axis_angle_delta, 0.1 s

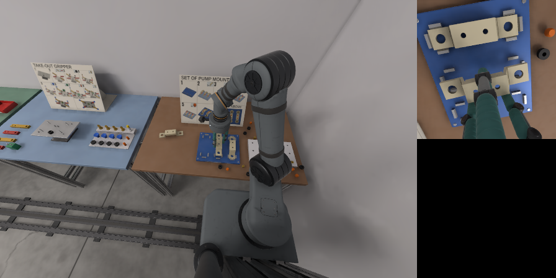R 443 160 926, 0 0 -100, -85 -53 0, 49. Base. Head 5 56. Camera 11 175 1586, 56 5 -83, 9 -100 0

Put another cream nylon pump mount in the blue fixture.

position: 0.3 -0.2 -0.9; rotation: 0.01 -0.19 -0.98 2.4; gripper: 4.0
